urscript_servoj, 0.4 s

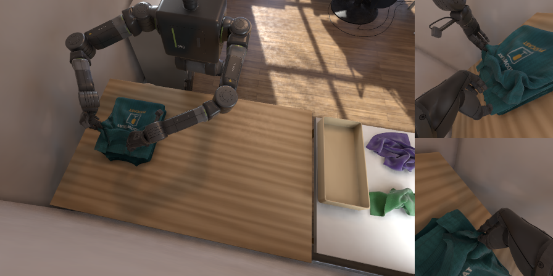R joints 79 54 -80 91 -121 97 -73, 512 -366 127, -7 20 -98, 30 -93 -21, 0, tips 15 40 125, 23 53 126, 2 49 126, -12 47 121, -28 49 109. L joints 80 4 -79 56 99 -57 -42, 552 -116 147, 4 -8 -100, -9 99 -8, 36, tips 15 -21 124, 21 -72 125, 4 -72 125, -13 -73 122, -28 -75 109. Torso joints 311. Base. Camera 840 287 1070, -39 -11 -92, -24 97 -1
servoj([1.3707, 0.9406, -1.3978, 1.5941, -2.1174, 1.6969, -1.2701]) # right
rq_move(255) # right
set_thumb([0.015, 0.040, 0.125]) # right
set_index([0.023, 0.053, 0.126]) # right
set_middle([0.002, 0.049, 0.126]) # right
set_ring([-0.012, 0.047, 0.121]) # right
set_little([-0.028, 0.049, 0.109]) # right
servoj([1.3986, 0.0752, -1.3770, 0.9834, 1.7361, -1.0001, -0.7334]) # left
rq_move(159) # left
set_thumb([0.015, -0.021, 0.124]) # left
set_index([0.021, -0.072, 0.125]) # left
set_middle([0.004, -0.072, 0.125]) # left
set_ring([-0.013, -0.073, 0.122]) # left
set_little([-0.028, -0.075, 0.109]) # left
set_torso([0.311])
set_base([0.000, 0.000, 0.0000])

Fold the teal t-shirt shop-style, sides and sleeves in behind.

set_thumb([0.020, 0.077, 0.104]) # right
set_index([0.019, 0.028, 0.115]) # right
set_middle([0.005, 0.039, 0.120]) # right
servoj([1.3727, 0.1517, -1.3397, 1.0696, 1.7778, -1.0366, -0.7677]) # left
rq_move(158) # left
set_base([0.000, 0.000, -0.0003])
